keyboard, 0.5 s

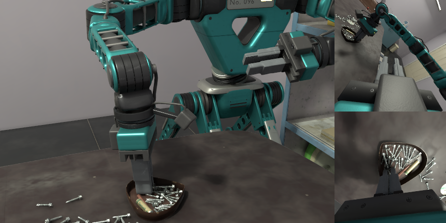R -44 386 601, 8 100 -1, -11 0 -99, 6. L 171 214 782, -98 10 -18, -20 -61 77, 16. Camera 404, 0 38 93, 100 1 0

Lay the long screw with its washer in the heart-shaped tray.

R> r12 z2
